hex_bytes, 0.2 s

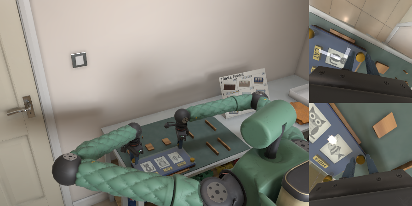R 168 1130 1328, 0 100 0, -9 0 100, 32. L -99 1133 1192, 0 100 -1, -65 0 76, 32. Base. Camera 1188, 1 53 85, 100 -1 0

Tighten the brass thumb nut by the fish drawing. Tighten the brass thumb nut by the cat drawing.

800800800800800800B50800800800800800800B55800800800
